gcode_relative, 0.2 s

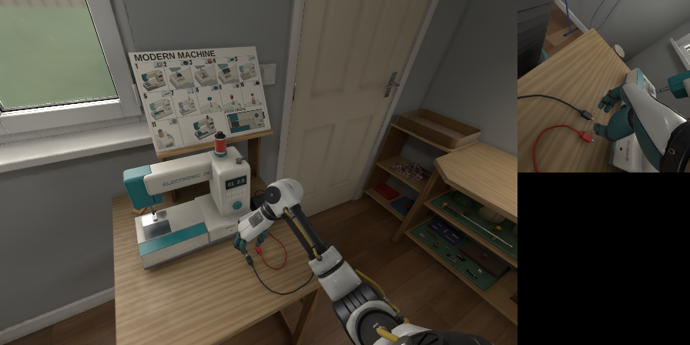R 467 -288 791, 12 -2 -99, 12 99 -1, 30, tips 15 24 124, 24 69 126, 6 69 125, -10 41 66, -21 39 60. Base. Head -33 34. Camera 100 -53 1415, 66 -45 -61, -54 -84 4

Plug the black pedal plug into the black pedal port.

G91 G1 X-5.9 Y4.6 Z-16.9 A-1.3 B-0.7 C4.2 S29.6
